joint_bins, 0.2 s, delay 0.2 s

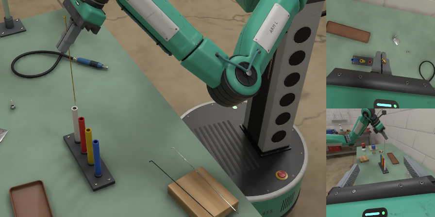R joints 43 27 -14 103 -75 70 -47, 607 -114 1176, 13 99 -7, 98 -12 15, 110. L joints 69 42 -40 99 -131 101 42, 710 319 1139, 58 7 -81, 13 -99 0, 1. Torso joints 628. Camera 859 1333 1857, -27 -69 -67, -94 34 2

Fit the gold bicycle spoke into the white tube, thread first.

128 128 128 128 128 128 128 255 128 128 128 128 128 128 128 0 128
